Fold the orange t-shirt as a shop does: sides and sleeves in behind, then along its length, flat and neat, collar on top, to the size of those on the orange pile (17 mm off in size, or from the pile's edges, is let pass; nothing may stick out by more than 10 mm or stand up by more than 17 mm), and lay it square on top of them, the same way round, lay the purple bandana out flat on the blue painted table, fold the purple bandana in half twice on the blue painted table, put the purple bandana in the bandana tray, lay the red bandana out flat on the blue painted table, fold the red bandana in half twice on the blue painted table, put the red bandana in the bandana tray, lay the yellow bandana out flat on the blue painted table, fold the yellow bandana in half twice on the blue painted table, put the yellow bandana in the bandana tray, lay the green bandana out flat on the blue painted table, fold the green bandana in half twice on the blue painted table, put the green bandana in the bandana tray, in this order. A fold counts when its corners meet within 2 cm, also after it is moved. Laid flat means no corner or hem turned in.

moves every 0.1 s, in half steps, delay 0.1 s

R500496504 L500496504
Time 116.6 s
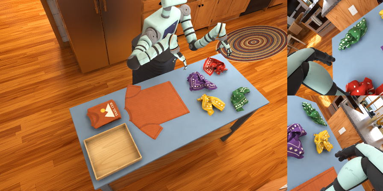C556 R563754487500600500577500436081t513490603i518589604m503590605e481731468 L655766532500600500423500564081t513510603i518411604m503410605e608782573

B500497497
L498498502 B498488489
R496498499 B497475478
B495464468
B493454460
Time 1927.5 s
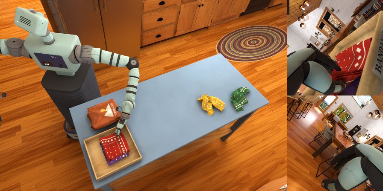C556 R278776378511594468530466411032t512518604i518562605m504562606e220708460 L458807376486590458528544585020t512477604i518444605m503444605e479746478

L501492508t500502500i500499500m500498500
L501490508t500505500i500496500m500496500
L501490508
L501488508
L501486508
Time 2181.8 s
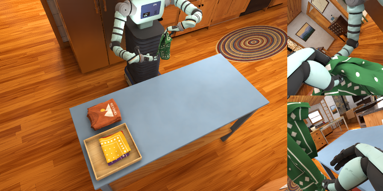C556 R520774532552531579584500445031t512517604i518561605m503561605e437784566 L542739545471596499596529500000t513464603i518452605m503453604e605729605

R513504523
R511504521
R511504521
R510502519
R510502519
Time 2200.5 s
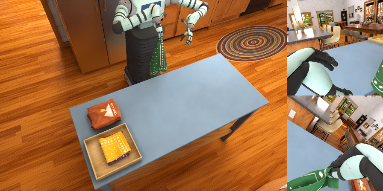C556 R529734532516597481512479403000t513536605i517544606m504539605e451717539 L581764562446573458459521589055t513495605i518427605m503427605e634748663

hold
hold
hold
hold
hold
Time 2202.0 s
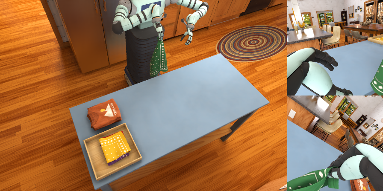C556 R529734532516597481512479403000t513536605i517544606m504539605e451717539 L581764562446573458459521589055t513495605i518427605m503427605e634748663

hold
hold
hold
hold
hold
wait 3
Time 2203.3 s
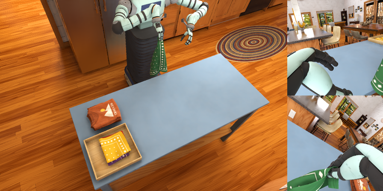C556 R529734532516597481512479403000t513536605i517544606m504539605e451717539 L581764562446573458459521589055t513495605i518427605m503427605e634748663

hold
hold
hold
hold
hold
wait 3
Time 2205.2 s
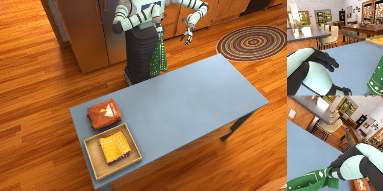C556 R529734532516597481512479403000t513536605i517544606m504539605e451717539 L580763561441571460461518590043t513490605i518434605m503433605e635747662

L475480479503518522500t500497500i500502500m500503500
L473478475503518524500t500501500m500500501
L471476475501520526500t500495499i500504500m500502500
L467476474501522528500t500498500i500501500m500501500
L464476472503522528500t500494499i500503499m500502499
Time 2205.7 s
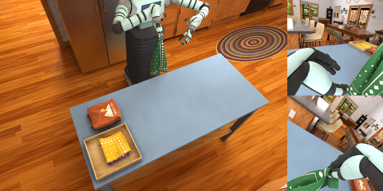C556 R529734532516597481512479403000t513536605i517544606m504539605e451717539 L573758556424559472472509596032t513484605i518440605m503439605e634745654

L462476470503522528500t500499500i500499500m500501500
L462476470501522528500m500500501
L462478472501520526500m500499500
L461480475503518524500t500501500
L461482477502514520500i500499500
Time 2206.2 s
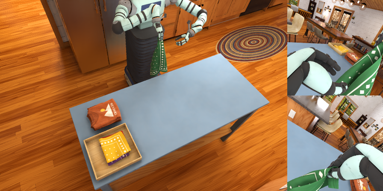C556 R529734532516597481512479403000t513536605i517544606m504539605e451717539 L562751547406534494494502600027t513480604i518441605m503440606e628753641

L463484480500512516500
L468488484501508512500
L470492486501506508500
L470496490
L471496496
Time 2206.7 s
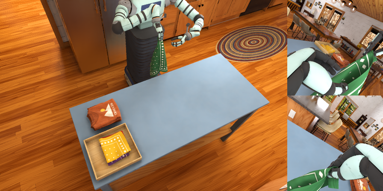C556 R528734532516597481512479403000t513536605i517544606m504539605e451717539 L553748541402521505505500600028t513481604i518440605m503440605e620758630

L470496500
L470496504
L470498506
L471498508
L473498507
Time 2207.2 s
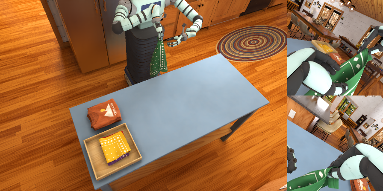C556 R528734532516597481512479403000t513536605i517544606m504539605e451717539 L545748541402521505505500600028t513481604i518440605m503440605e618758627

L475496507
L476498505
L476500503
L476500503
L476500505
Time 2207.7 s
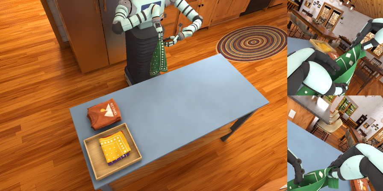C556 R528734532516597481512479403000t513536605i517544606m504539605e451717539 L539748542402521505505500600028t513481604i518440605m503440605e617757625

L476502505e497492490
L478502503
L482502502
L484502504
L488500503
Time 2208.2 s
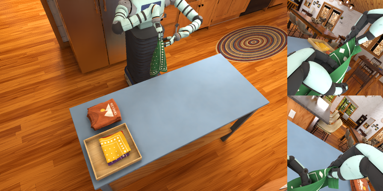C556 R528734532516597481512479403000t513536605i517544606m504539605e451717539 L532749542402521505505500600028t513481604i518440605m503440605e616755623

L492498503
L494498503
hold
hold
hold
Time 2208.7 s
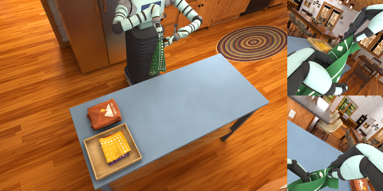C556 R528734532516597481512479403000t513536605i517544606m504539605e451717539 L530750542402520505505500600028t513481604i518440605m503440605e616755622

hold
hold
hold
hold
hold
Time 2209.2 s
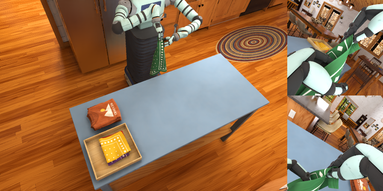C556 R528734532516597481512479403000t513536605i517544606m504539605e451717539 L530750542402521505505500600028t513481604i518440605m503440605e616755622

hold
hold
hold
hold
hold
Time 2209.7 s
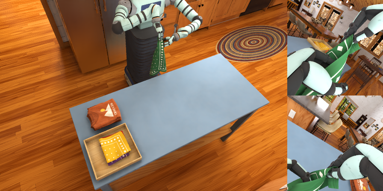C556 R528734532516597481512479403000t513536605i517544606m504539605e451717539 L530750542402521505505500600028t513481604i518440605m503440605e616755622

hold
hold
hold
hold
hold
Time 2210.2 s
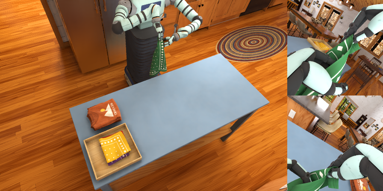C556 R528734532516597481512479403000t513536605i517544606m504539605e451717539 L530750542402521505505500600028t513481604i518440605m503440605e616755622

hold
L499498504t500498500i500502500m500502500
L500500504i500501500m500500501
L500506504t501493499i500504499m500502500
L500510504t500497500i500503500m500504500
L501512506t500496499m500502499
L503514506t499501501i500500501m500502500
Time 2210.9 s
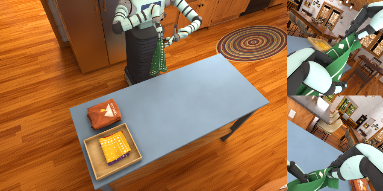C556 R528734532516597481512479403000t513536605i517544606m504539605e451717539 L531752542402521505505500600021t513476604i518443605m503442605e616757623

L503516506t500498500i500501500
L503520508t501492498i499505498m500503499
L503520508t500501500i500501500m500501500
L503520506
L503522506
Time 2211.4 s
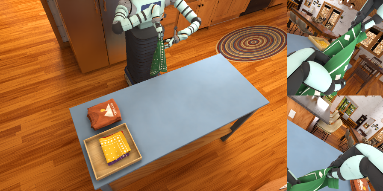C556 R528734532516597481512479403000t513536605i517544606m504539605e451717539 L531757543402520505505500600013t513472603i517447604m503445604e615761626

L501520506
L501520506
L501520506
L503520506
L502518504
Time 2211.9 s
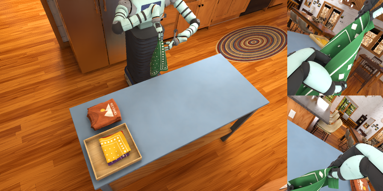C556 R528734532516597481512479403000t513536605i517544606m504539605e451717539 L532764544402520505505500600020t513477604i518445605m503444605e614766628

L500520504
L501522506
L502524504
L502524504
L502524504
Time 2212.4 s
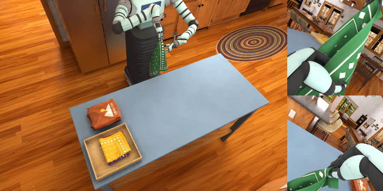C556 R528734532516597481512479403000t513536605i517544606m504539605e451717539 L533771545402520505505500600020t513477604i518445605m503444605e612771631

L503524506
L501522506
L500522504
L500520502
L500518504
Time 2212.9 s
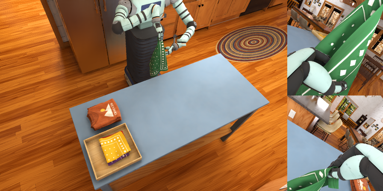C556 R528734532516597481512479403000t513536605i517544606m504539605e451717539 L534778546402520505505500600020t513477604i518445605m503444605e609776633

L500514504
L500510502
L500508502
L500504504
hold
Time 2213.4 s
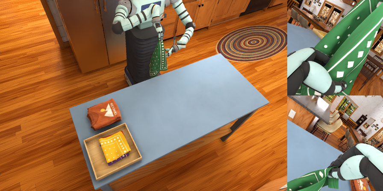C556 R528734532516597481512479403000t513536605i517544606m504539605e451717539 L534783546402520505505500600020t513477604i518445605m503444605e607779634

L500498502
hold
hold
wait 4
L500500504500502500500
L502504504500506500500
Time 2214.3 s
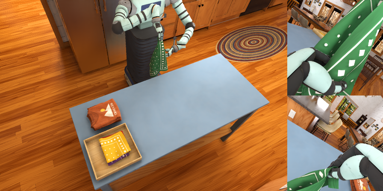C556 R528734532516597481512479403000t513536605i517544606m504539605e451717539 L534783546402521505505500600020t513477604i518445605m503444605e607779635

L502504504500508500500
L502506504500510500500
L504508503500512500500
L505510505500512500500
L505510505500512500500
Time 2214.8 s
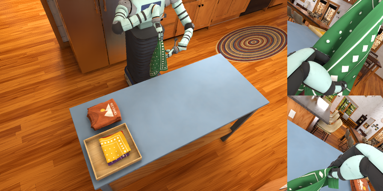C556 R528734532516597481512479403000t513536605i517544606m504539605e451717539 L535785547403520513513500599020t513477604i518445605m503444605e605780633

L505510505500514502500
L505510505498514502500
L504510503498512500500
L504508503500512500500
L504508503500512500500
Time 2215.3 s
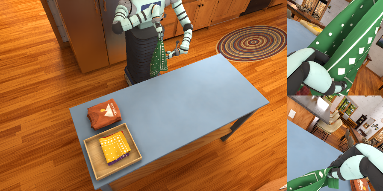C556 R528734532516597481512479403000t513536605i517544606m504539605e451717539 L537789548405519525525501597020t513477604i518445605m503444605e602781631

L504506503500510500500
L504506501500510500500
L504508501500512500500
L504508501500512500500
L504508501500512500500
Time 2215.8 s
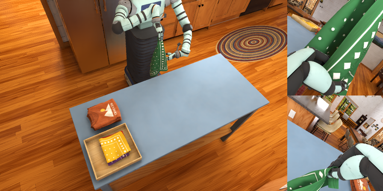C556 R528734532516597481512479403000t513536605i517544606m504539605e451717539 L538792548408519534535500594020t513477604i518445605m503444605e599779626

L504508503500512500500e479496480
L504508503500510500500e477498481
L502508502500510500500e479496480
L502504502500510500500e481494480
L502504502500508500500e482496482
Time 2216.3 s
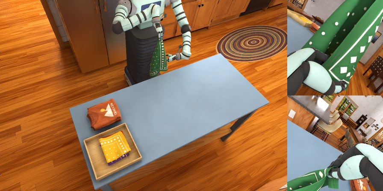C556 R528734532516597481512479403000t513536605i517544606m504539605e451717539 L540795548412518545545501589020t513477604i518445605m503444605e595778621

L502504502500506500500e484496484
Le486496488
L500498502500502500500
L500498504
hold
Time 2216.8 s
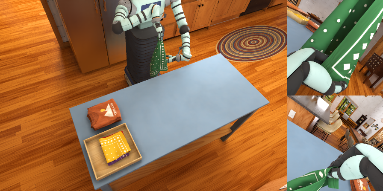C556 R528734532516597481512479403000t513536605i517544606m504539605e450717539 L540796548415518549550501587020t513477604i518445605m503444605e591777619

hold
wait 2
L502494504e494502497
L504492503500502500500e492504497
L507492505e496502497
L509490505502500500500e500500498
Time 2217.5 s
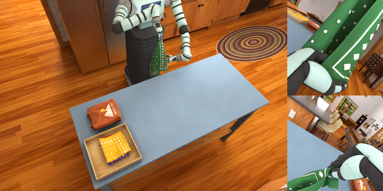C556 R528734532516597481512479403000t513536605i517544606m504539605e450717539 L541796549415518550551500586020t513477604i518445605m503444605e590778619

L511488505
L509488505500502500500
L506488501
L504488498500500500500
L503486496
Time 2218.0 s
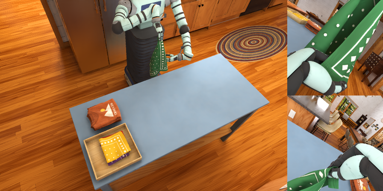C556 R528734532516597481512479403000t513536605i517544606m504539605e450717539 L544794549416517551551500586020t513477604i518445605m503444605e591778619

L503486496
L503488496
L503490496
L503490496e489496489
L502492498e487500492
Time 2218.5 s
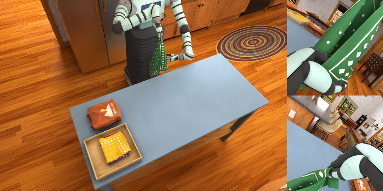C556 R528734532516597481512479403000t513536605i517544606m504539605e450717539 L545792547415517551551499586020t513477604i518445605m503444605e592776617

Le491498495
hold
hold
hold
hold
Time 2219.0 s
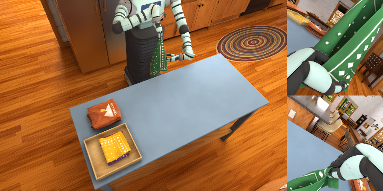C556 R528734532516597481512479403000t513536605i517544606m504539605e450717539 L545791546415517551551500586020t513477604i518445605m503444605e590776616

L500496502
hold
L500496502
L502496500
L506494497
L506494497
L505496495
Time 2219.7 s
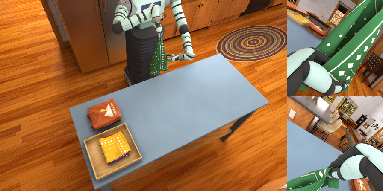C556 R528734532516597481512479403000t513536605i517544606m504539605e450717539 L546791545415517551551499586020t513477604i518445605m503444605e590775615

L505496495
L506494497498500500500
L504496500
hold
hold
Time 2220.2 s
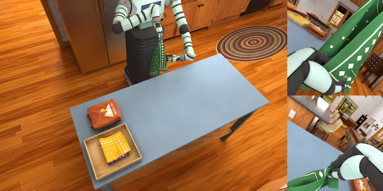C556 R528734532516597481512479403000t513536605i517544606m504539605e450717539 L547791544415518551551500586020t513477604i518445605m503444605e589773613

Lt500498500i500502500m500502500
Lt500496499i500503499m500501500
Lt500498500i500501500m500502500
Lt500496499i500504499
Lt501492498i499506498m500503499
Lt500501500i499500500m500499500
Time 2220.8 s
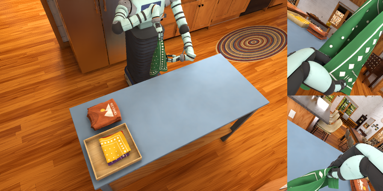C556 R528734532516597481512479403000t513536605i517544606m504539605e450717539 L547791544415518551551500586014t513474604i518448605m503446605e589773613

Lt500497500i500502500m500502500
Lt499503502i500497502m500501501
Lt500498500i500501500m500501500
Lt501491497i500506498m500504499
Lt500498500i500503500m500503500
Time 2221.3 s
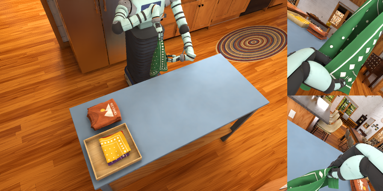C556 R528734532516597481512479403000t513536605i517544606m504539605e450717539 L547791544415518551551500586010t513471604i517449605m503448605e589773613

Lt500499501i500503501m500504501
Lt499502502m500504501
Lt500499501i500504500m500505500
Lt500496501i500506500m500506500
Lt500495500i500506499m500506499
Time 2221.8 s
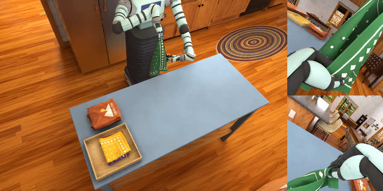C556 R528734532516597481512479403000t513536605i517544606m504539605e450717539 L547790544415518551551500586001t513468604i517454605m503454606e589773613

Lt500495500i500506499m500506500
Lt500492499i500507498m500506499
Lt500491497i500506498m500503498
Lt501482494i499512496m501506497
Lt502475490i498515493m501508495
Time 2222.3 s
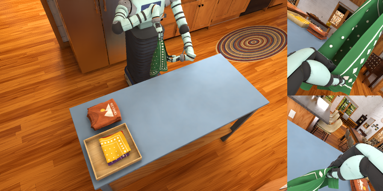C556 R528734532516597481512479403000t513536605i517544606m504539605e450717539 L547790544415518551551500586000t512469606i518457606m503458606e589773613

Lm501508496
hold
hold
hold
hold
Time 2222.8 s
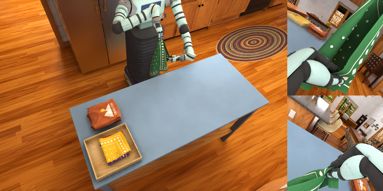C556 R528734532516597481512479403000t513536605i517544606m504539605e450717539 L547790544415518551551500586000t511467606i517456606m503459606e589773613

hold
hold
hold
hold
hold
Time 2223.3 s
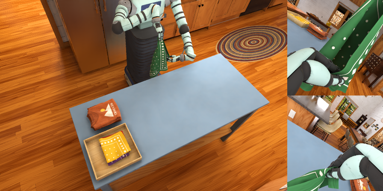C556 R528734532516597481512479403000t513536605i517544606m504539605e450717539 L547790544415518551551500586000t511467606i517456606m503459606e589773613

hold
L500496504
hold
hold
hold
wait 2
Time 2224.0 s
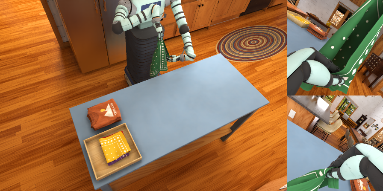C556 R528734532516597481512479403000t513536605i517544606m504539605e450717539 L547790544415518551551500586000t511467606i517456606m503459606e589773613

hold
hold
L501494506500498500500
R499496504 L505492507500496498500
R499498506502498498500 L511492511497494494500
R497498506 L514490514497490492500
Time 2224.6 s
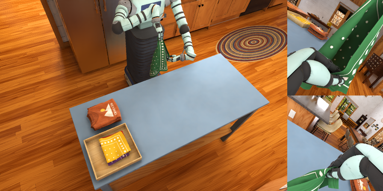C556 R528734532516597481512479403000t513536605i517544606m504539605e450717539 L548790544415518549550500587000t511467606i517456606m503459606e590774615

R495498507502498498500 L516488518497488492500
R497500508501498496500 L519484520497486490500
R497500508503498496500 L523482519497484488500
R495500507503498496500 L525482521495484489500
R493500507503498496500 L525482521494484487500
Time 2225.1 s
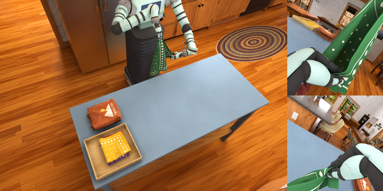C556 R528735533520597484514481403000t513536605i517544606m504539605e448719539 L553787548412528538539498592000t511467606i517456606m503459606e599779626

R493500507503498496500 L523482521494482487500
R495500507503496496500 L523480523494482487500
R495502507501496496500 L525480521496482486500
R495502507501498496500 L523480519496482486500
R497500504504498498500 L520482518494484487500
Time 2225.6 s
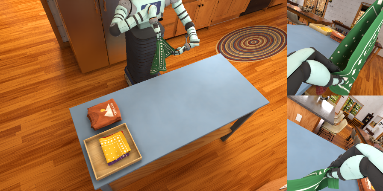C556 R526736534525596487516483403000t513536605i517545606m504539605e445723540 L560783553411541521522499598000t511467606i517456606m503459606e607781638

R496502502 L518482516496486486500
R496502502502496502500 L516480514498488486500
R496502502 L516480514500488484500
R494502503502496502500 L516478516500488482500
R494502503502496504500 L516476516500488482500
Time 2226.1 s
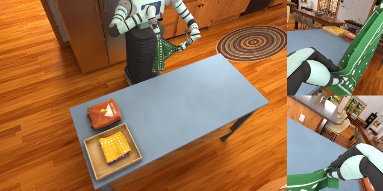C556 R526737535525596490518485403000t513536605i517545606m504539605e444725540 L565779556416554507508499600000t511467606i517456606m503460605e614778646

R496504502 L516476514500488482500
R496504502500498504500 L514476514500488482500
R494504503502496504500 L514474512500488482500
R494504501502496502500 L514474512498486482500
R496504500502496502500 L514474512498486482500
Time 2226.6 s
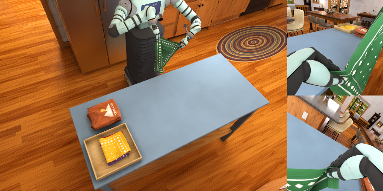C556 R524739535522597493522488403000t513536605i517545606m504539605e443726540 L570774559427568497496499600000t511467606i517456606m503460605e621771650

R496504502502496504500 L512474513500488482500
R496504502500496504500 L511476511500488482500
R498504502500496504500 L511476511500486482500e512478497
R498502502502496504500 L509476509500486480500
R498502502502498504500 L509476507503488479500
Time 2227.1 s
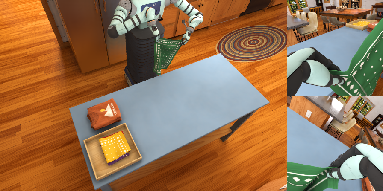C556 R524741535520598495526490404000t513536605i517545606m504539605e442727540 L575768562441580488483502598000t511467606i517456606m503460605e626764651

R498502500500498504500 L509474507505490479500
R500504500499496506500 L507472507507488479500
R500504502499496508500 L507470505509486479500
R499502504499496508500 L506470503509488477500
R498502502499496506500 L508470503509488477500
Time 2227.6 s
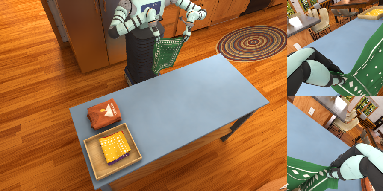C556 R524743535514599496529492405000t513537605i517545606m504539605e443727540 L578762563460591487471502596000t511467606i517456606m503460605e630752647

R500504502501496506500 L508470503509486477500
R500504502501496508500 L508470503509486477500
R500502502499496508500 L506472503509488477500
R498502502499496508500 L506472501509488479500
R499502504501496506500 L506474501508488481500
